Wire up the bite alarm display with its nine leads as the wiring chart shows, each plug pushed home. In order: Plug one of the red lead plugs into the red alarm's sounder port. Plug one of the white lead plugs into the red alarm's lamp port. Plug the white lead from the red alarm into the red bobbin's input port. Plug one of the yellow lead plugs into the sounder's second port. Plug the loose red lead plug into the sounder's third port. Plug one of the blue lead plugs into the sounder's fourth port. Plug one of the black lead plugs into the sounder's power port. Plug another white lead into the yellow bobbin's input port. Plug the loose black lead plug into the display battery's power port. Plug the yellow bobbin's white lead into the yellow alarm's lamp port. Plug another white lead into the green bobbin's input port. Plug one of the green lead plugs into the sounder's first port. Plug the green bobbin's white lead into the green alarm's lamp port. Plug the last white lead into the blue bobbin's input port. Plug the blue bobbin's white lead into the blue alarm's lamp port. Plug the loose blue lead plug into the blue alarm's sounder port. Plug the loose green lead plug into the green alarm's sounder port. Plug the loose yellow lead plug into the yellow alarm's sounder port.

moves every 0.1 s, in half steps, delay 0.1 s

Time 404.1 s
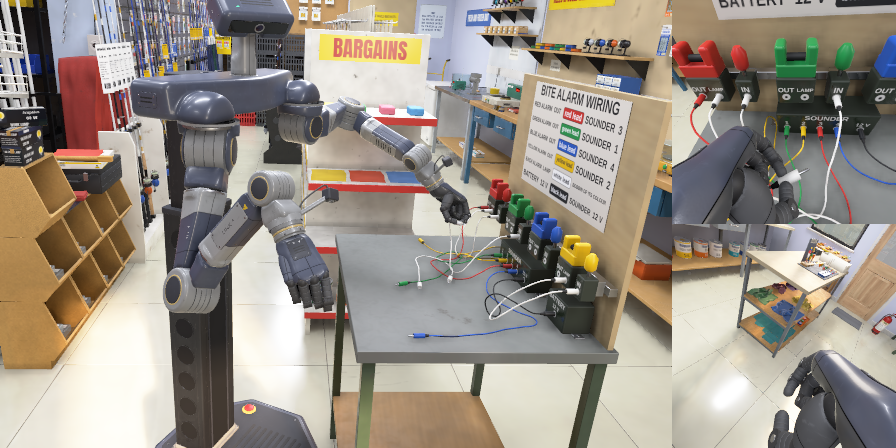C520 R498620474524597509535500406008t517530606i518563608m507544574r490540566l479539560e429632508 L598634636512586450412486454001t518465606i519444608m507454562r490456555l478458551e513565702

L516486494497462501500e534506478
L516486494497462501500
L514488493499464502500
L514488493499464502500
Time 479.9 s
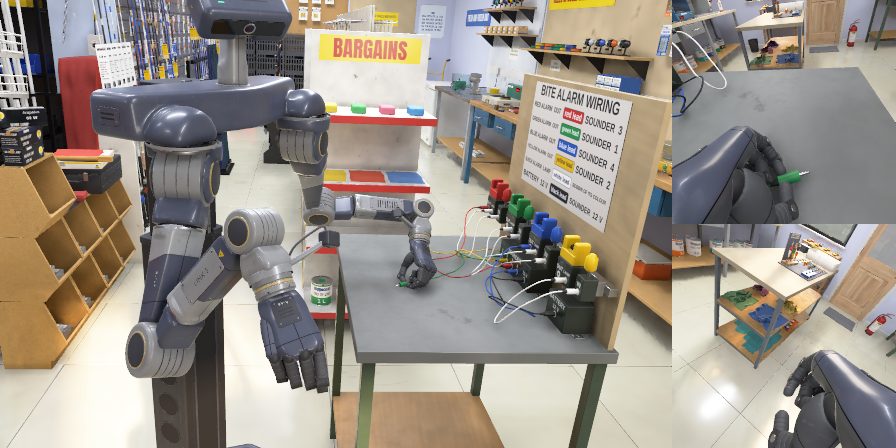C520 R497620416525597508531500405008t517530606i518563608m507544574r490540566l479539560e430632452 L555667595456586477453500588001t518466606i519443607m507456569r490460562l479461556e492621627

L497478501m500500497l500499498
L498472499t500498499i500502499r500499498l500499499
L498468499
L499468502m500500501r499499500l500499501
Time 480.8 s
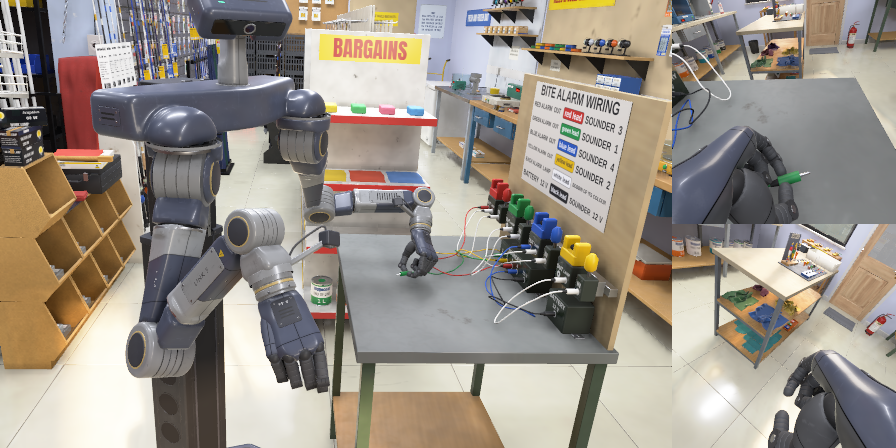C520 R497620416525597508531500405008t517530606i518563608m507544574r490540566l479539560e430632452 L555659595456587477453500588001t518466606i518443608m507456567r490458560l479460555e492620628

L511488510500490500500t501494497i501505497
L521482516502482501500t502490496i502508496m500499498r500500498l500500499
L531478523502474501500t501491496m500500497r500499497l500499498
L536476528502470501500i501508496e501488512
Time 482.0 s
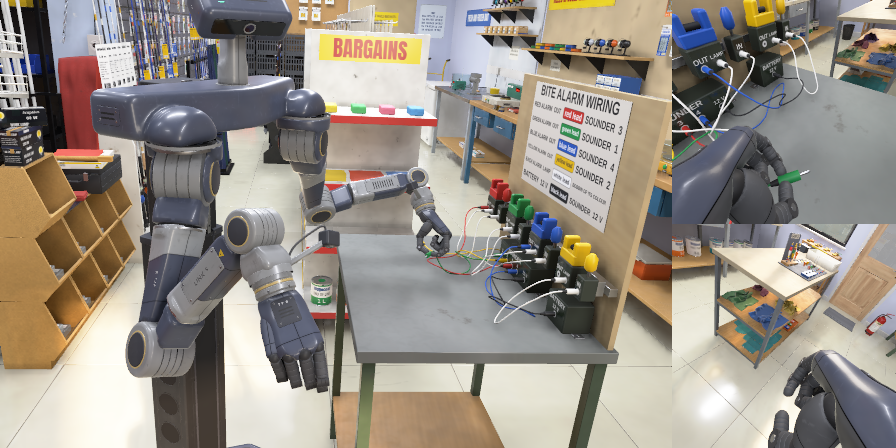C520 R497620416525597508531500405008t517530606i518563608m507544574r490540566l479539560e430632452 L572649606471586459412493547000t518464606i519443607m507455563r490457556l478458552e491621627

L521484521501464503500e512524466
L522484519501462503500e512520466
L522484519500462504500e515518467
L522486519500464504500e514514474
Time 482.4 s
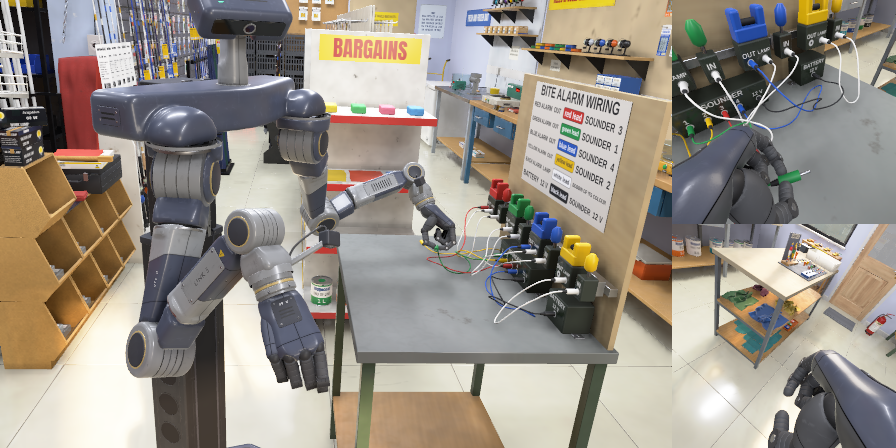C520 R497620416525597508531500405008t517530606i518563608m507544574r490540566l479539560e430632452 L578645611483586452402490517000t518464606i519443608m507455563r490457556l478458551e494626620

L522486519503464504500
L521484521501464503500
L521482521500464504500
L520484518500464504500
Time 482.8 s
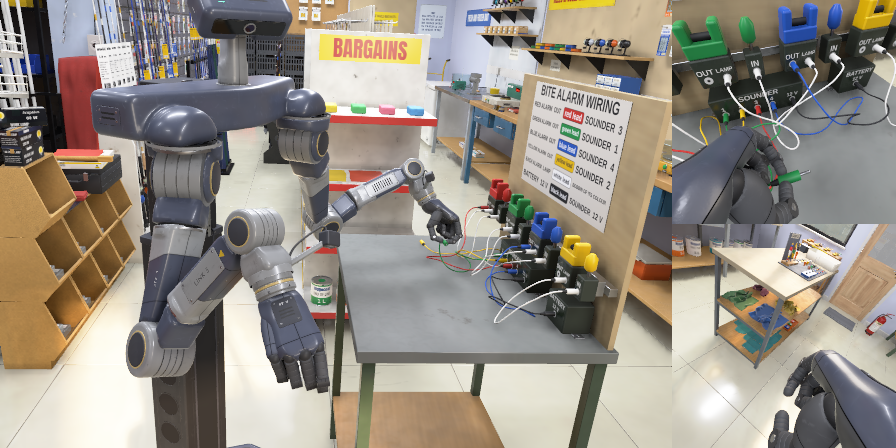C520 R497620416525597508531500405008t517530606i518563608m507544574r490540566l479539560e430632452 L584642616494586449402486489000t518464606i519443608m507455563r490457556l478458551e496628616

L522484519499464502500
L522486519498464504500
L522484519498464504500
L520484518498462504500
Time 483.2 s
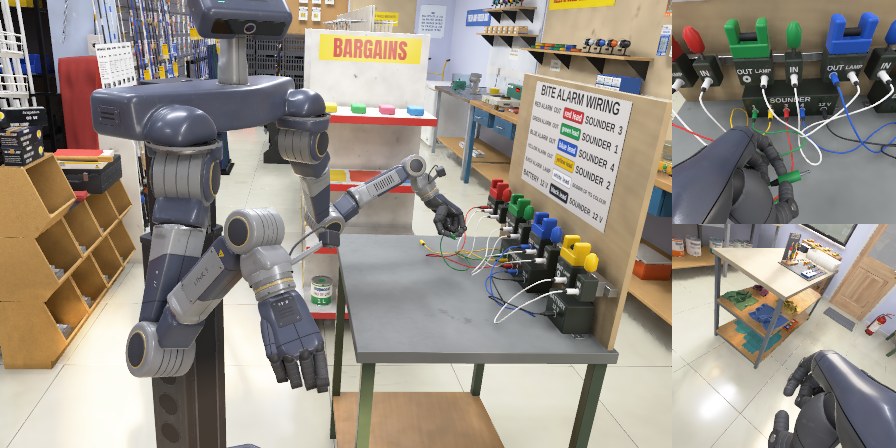C520 R497620416525597508531500405008t517530606i518563608m507544574r490540566l479539560e430632452 L590639620506585448409483462000t518464606i519443608m507455563r490457556l478458551e497628616

L520484518498462504500
L523484517498464504500
L523484517498464504500
L520484518496464503500e516490508
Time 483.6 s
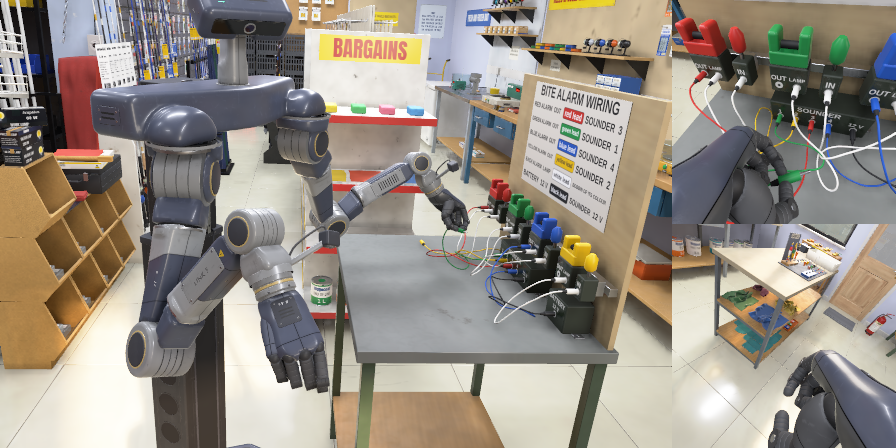C520 R497620416525597508531500405008t517530606i518563608m507544574r490540566l479539560e430632452 L596636624518585450424479438000t518464606i519443608m507455563r490457556l478458551e501627616

L520484518497464501500e518490508
L522486519499462502500e522490506
L523484517496462503500
L521486516496464503500
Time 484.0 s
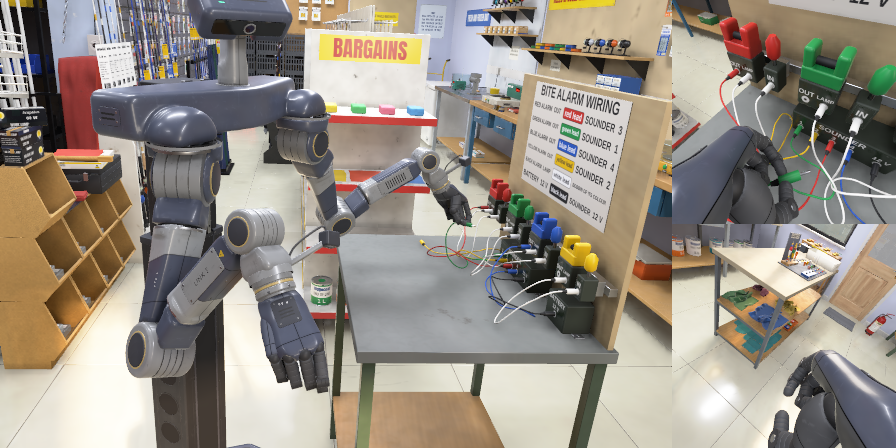C520 R497620416525597508531500405008t517530606i518563608m507544574r490540566l479539560e430632452 L601632629530584455445477420000t518464606i519443608m507455563r490457556l478458551e505624617

L523486517497464501500
L529492518496464500500
L535500521496464500500
L541510521497462501500
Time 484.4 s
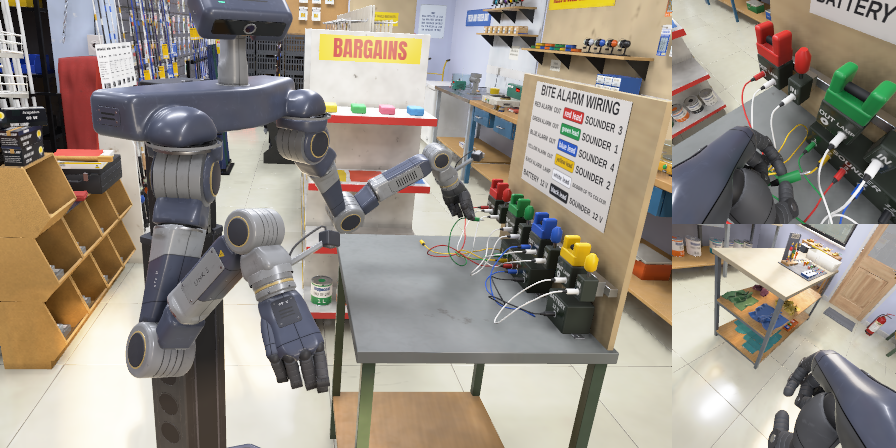C520 R497620416525597508531500405008t517530606i518563608m507544574r490540566l479539560e430632452 L608630633540583462469473409000t518464606i519443608m507455563r490457556l478458551e512621617

L545518521497464501500
L544520518497468501500t501491496i501510495
L539518516498472499500t502489494i502511493
L527512513498480499500t502487493i503513492
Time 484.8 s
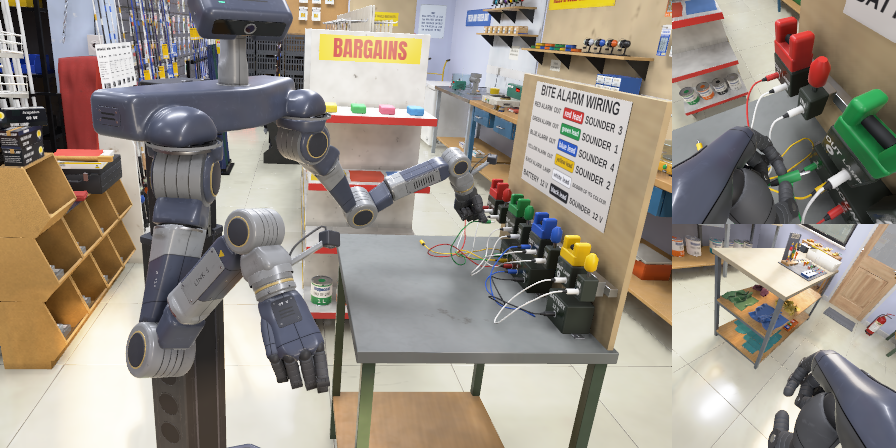C520 R497620416525597508531500405008t517530606i518563608m507544574r490540566l479539560e430632452 L618634638548583472495470405000t518464606i519443608m507455563r490457556l478458551e521616616

L516508508498488499500i502512492
L505502503t501490495i501511493m500500499
L499498502501498498500t501492496i501509495
L497498501i499509494
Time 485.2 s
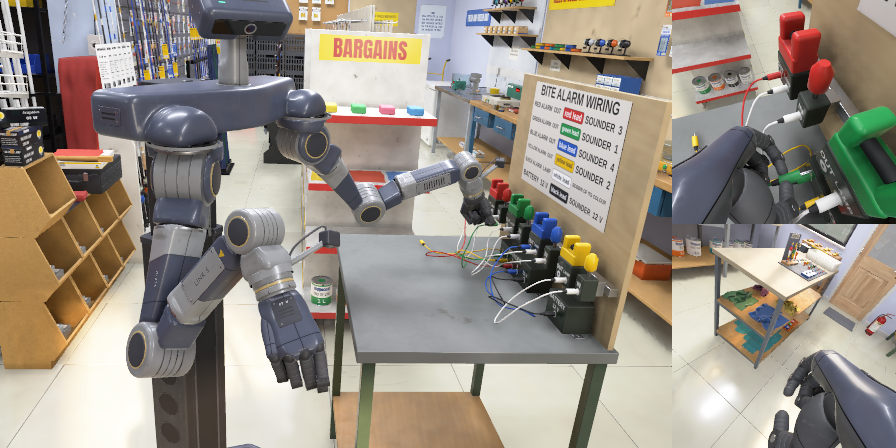C520 R497620416525597508531500405008t517530606i518563608m507544574r490540566l479539560e430632452 L623636640551582476505469405001t519465606i522443608m507455563r490457556l478458551e525614615

Li498509494
hold
hold
hold
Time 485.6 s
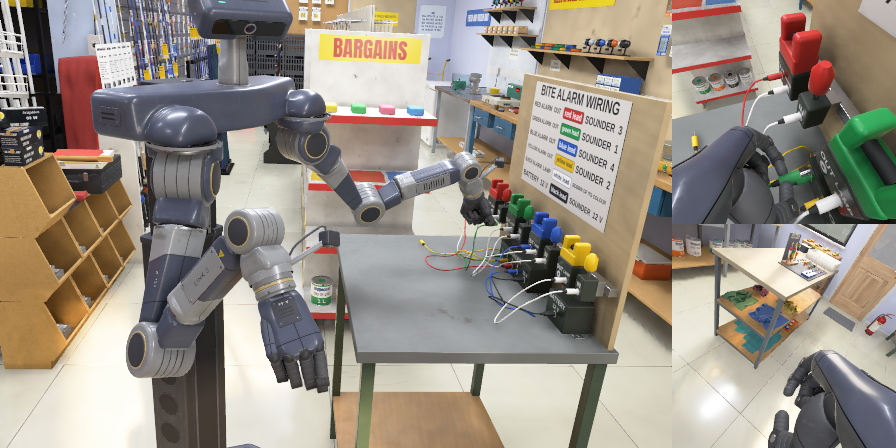C520 R497620416525597508531500405008t517530606i518563608m507544574r490540566l479539560e430632452 L623636640552582476505469405000t519465606i520444608m507455562r490457556l478458551e525614615

L500498500500500504500
L503498499498500508500e514480509
L504496500499502511500
L506496501500502513500
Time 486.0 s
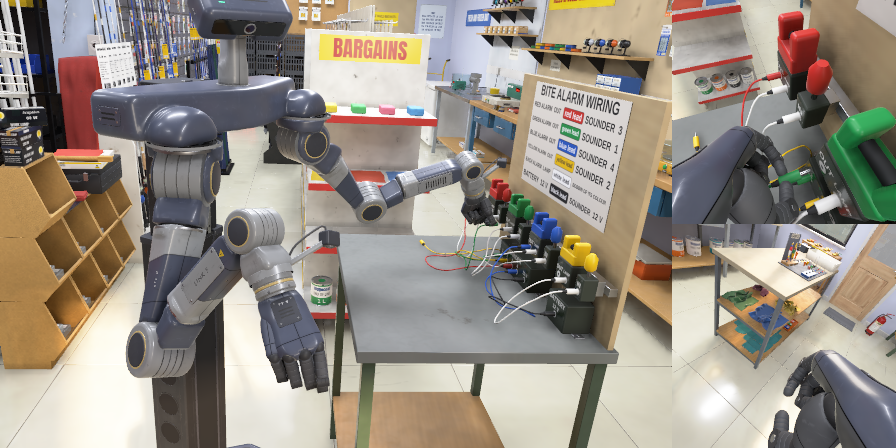C520 R497620416525597508531500405008t517530606i518563608m507544574r490540566l479539560e430632452 L624636640549584476506469405000t519465606i519444608m507455562r490457556l478458551e526612616

L507498499500502515500
L507496499499500513500
L504496500498500508500
L504496500499500506500
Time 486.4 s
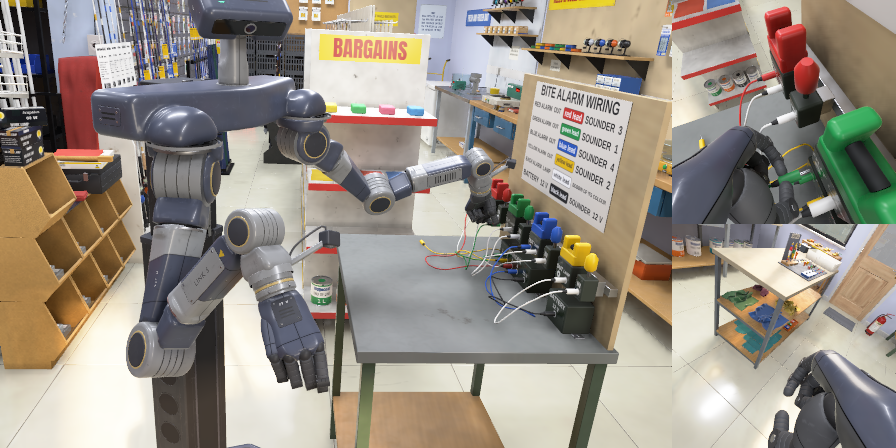C520 R497620416525597508531500405008t517530606i518563608m507544574r490540566l479539560e430632452 L625636640540588475509469405000t519465606i519444608m507455562r490457556l478458551e532606616

L504498500
L507498499
L506498501
L506496501
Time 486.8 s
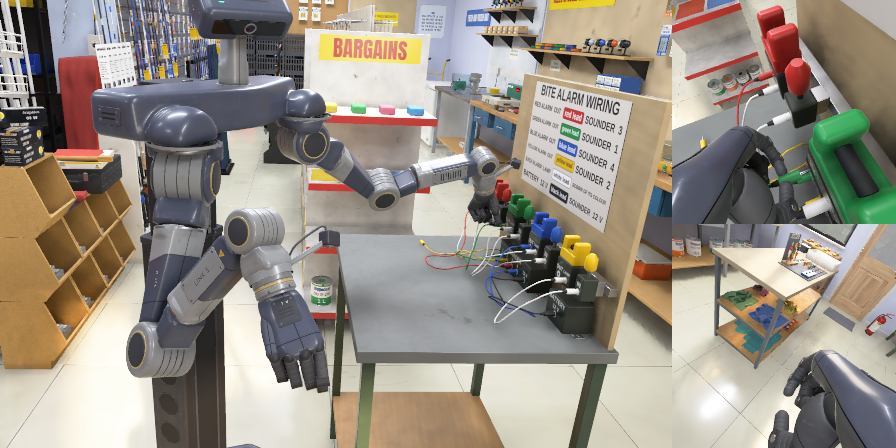C520 R497620416525597508531500405008t517530606i518563608m507544574r490540566l479539560e430632452 L627636640537589475510469405000t519465606i519444608m507455562r490457556l478458551e535603615

hold
L502498501
Lt502492496i501508495
Lt502490495i501509494m500500501
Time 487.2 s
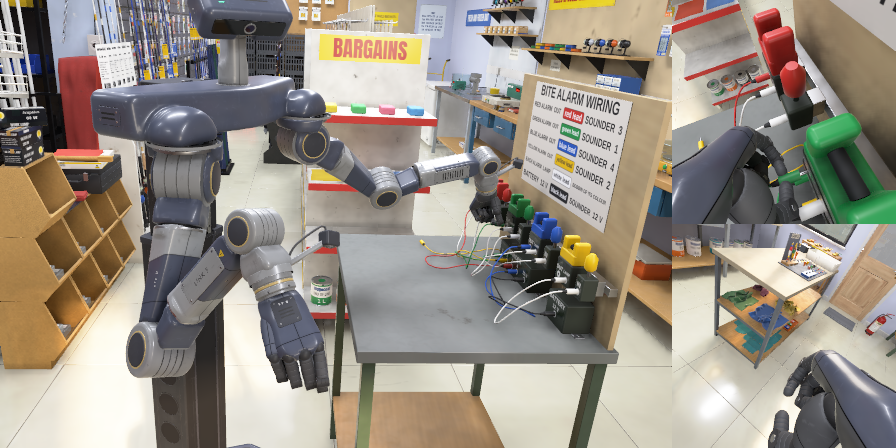C520 R497620416525597508531500405008t517530606i518563608m507544574r490540566l479539560e430632452 L628636640537589475510469405000t519465606i519444608m507455562r490457556l478458551e536602615

Lt503488494i502511493
Lt502486493i502513492
L500498500t503484491i503515490
L504498500t503482490i504516489
